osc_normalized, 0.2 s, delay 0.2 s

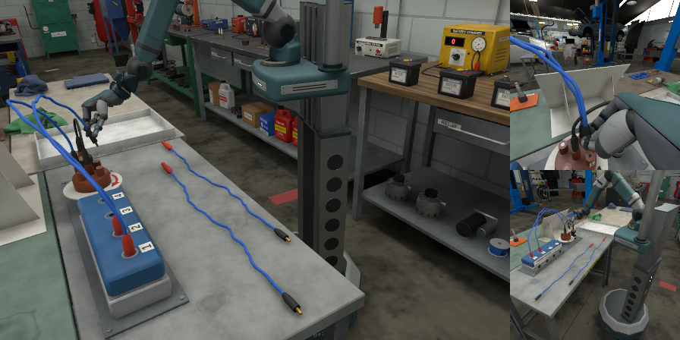R 680 177 1037, 29 56 -78, 89 -46 -1, 3, tips 17 30 124, 17 51 125, 6 45 63. Base. Camera 415 1296 1414, -17 -88 -45, -98 21 -5

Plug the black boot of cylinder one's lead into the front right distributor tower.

[0.006, 0.004, -0.001, 0.000, 0.000, 0.000, 1.00, 0.000, 0.000, 0.000, 0.000, 0.000, 0.000, 0.000, 0.000, 0.000, 0.000, 0.000, 0.000]
